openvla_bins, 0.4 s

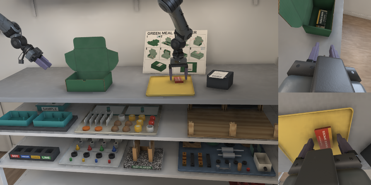R 239 -91 1578, 6 93 36, 100 -4 -5, 81. L -547 -159 1540, 74 66 13, -17 37 -91, 37. Base. Camera 534, -6 -93 -36

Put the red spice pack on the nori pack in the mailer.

128 132 130 128 128 128 218 128 128 128 128 128 128 100 128 128 128
